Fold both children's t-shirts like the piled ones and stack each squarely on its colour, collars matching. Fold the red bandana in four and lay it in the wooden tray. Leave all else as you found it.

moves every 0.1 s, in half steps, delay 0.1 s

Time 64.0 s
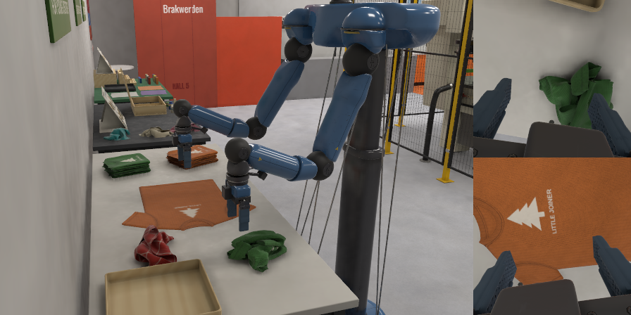C518 R443654686500600500466500594094e517620703 L498658558500600500466500594094e565624594

hold
R497498508500502500500
R490496519501508502500
R478492538500516504500
R467486558498524507500
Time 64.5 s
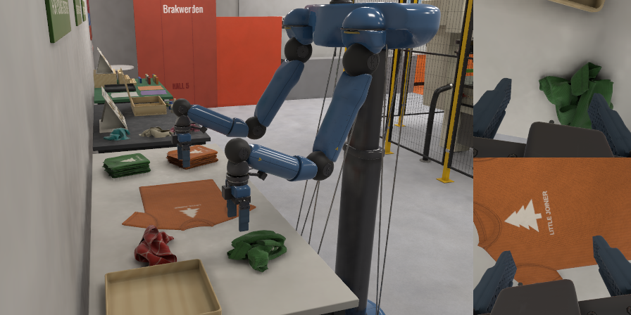C518 R441653689499600500470499595094e516619704 L498658558500600500466500594094e565624594

R460480573499532509500
R456476579499534509500
R458474580499534509500
R462472579501534508500
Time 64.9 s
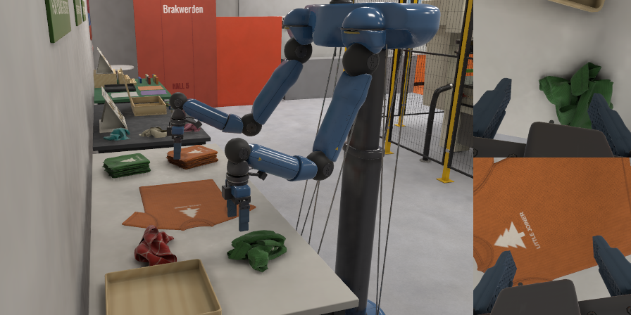C518 R432649705493600500493500600094e512617709 L498658558500600500466500594094e565624594

R464470580501534508500
R466468579499534509500
R468468579501534508500
R471466580503534507500
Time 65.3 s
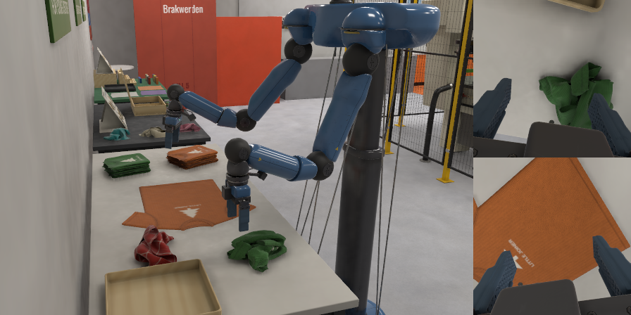C518 R424642722487599502519500598094e507614716 L498658558500600500466500594094e565624594

R473464579504534505500
R475460578504534505500
R476456578504534505500
R479454579504536505500
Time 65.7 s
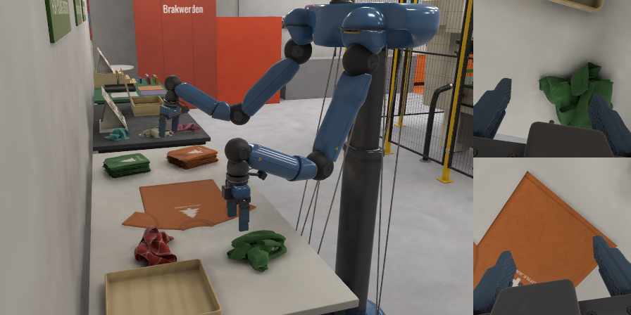C518 R418634740485598508544499590094e501608722 L498658558500600500466500594094e565624594

R481452578504536505500
R482450576504534505500
R484450575502532506500
R488450573502532506500
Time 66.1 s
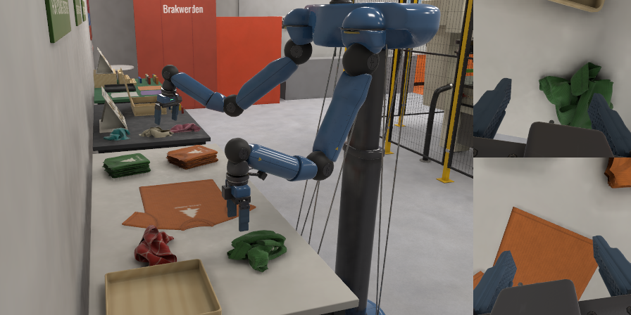C518 R414623757484598515566499575094e494601729 L498658558500600500466500594094e565624594

R490458557503526503500
R494470539503518501500
R497484520501510502500
hold
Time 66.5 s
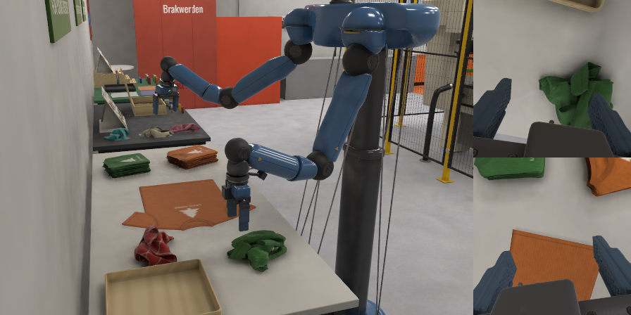C518 R412616768485597519578500562094e490593735 L498658558500600500466500594094e565624594

R500498500
hold
hold
B500497500
B500491499
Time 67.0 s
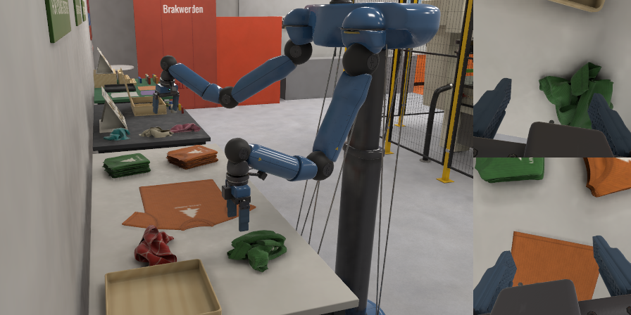C518 R412615768485597519579500562094e489593736 L498658558500600500466500594094e565624594

R501500502 L501498502 B499482498
B499473497
B499465496
B498458496
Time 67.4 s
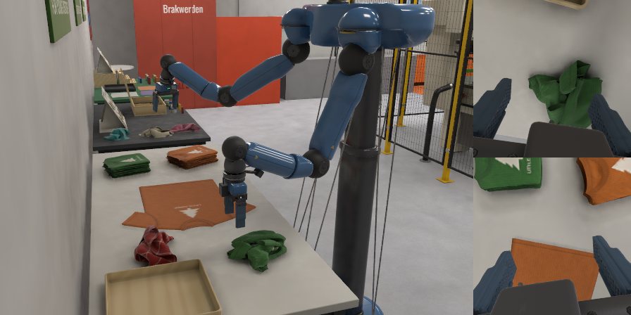C518 R410615777485597519579500561094e488593743 L495658567500600500466499594094e563624601

B498453495
B498450495
B498447494
B497446495
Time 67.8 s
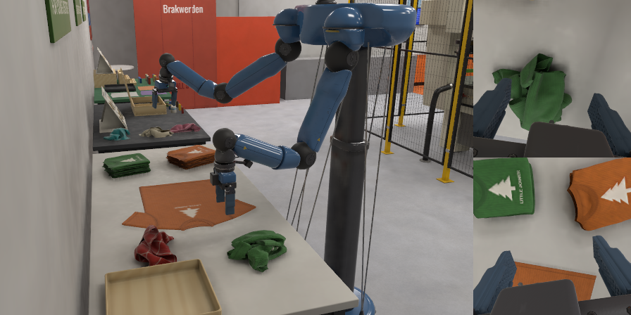C518 R405615801485597519580500560094e483593764 L487658589500600500468500595094e555624621

B498447494
B498449495
B498453495
B498458496
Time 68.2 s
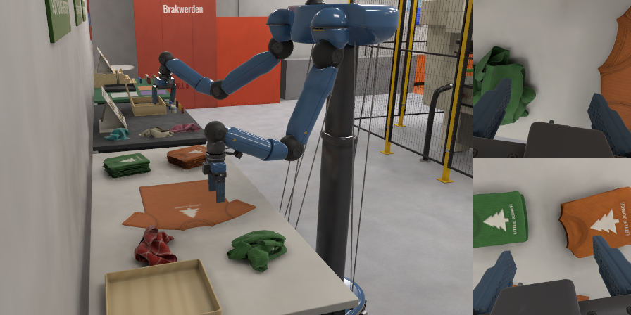C518 R400616827486597519581500559094e477593788 L478658613500600500469500595094e548624644

B499465496
B499472497
B499481498
B500490499
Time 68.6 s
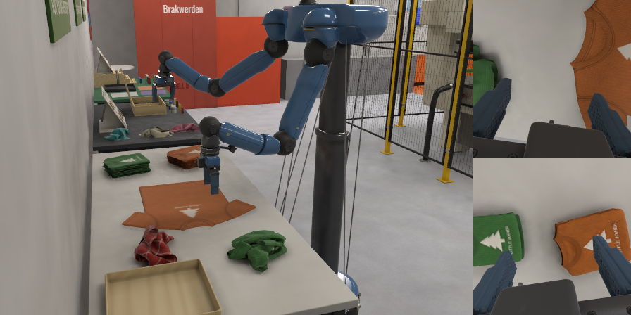C518 R398616843486597519582500558094e474593805 L473657629500600500471500596094e543624660

hold
hold
hold
hold
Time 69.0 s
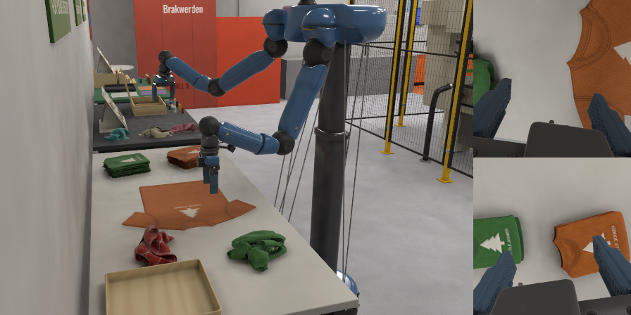C518 R398615844486597520582500558094e473593807 L473658629500600500471500596094e542624662

hold
hold
R499506487500494500500 L497498503500502500500
R498512467499488498497 L496498500500506500497
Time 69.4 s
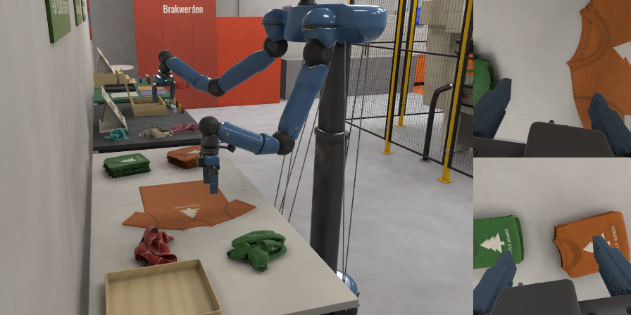C518 R398615844486597519582500558094e473593807 L473658630500600500471500596094e542624662

R494522440499480496500 L491498499500512500500
R492532419499472496500 L485498501500516500495
R493538409496466495497 L482496505500520500500
R493540409496464495496 L482494505500520500500
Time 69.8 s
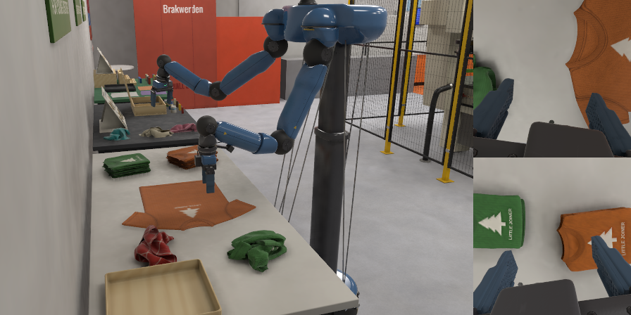C518 R396621829485598516570499571089e474597801 L470657630500600500480500598089e540623662

R491540411496464495500 L483494506500520500500
R492538413496466495500 L483494506500520500496
R495534416498466494500 L482494505500520500500
R497532420498464494495 L484496502500520500500
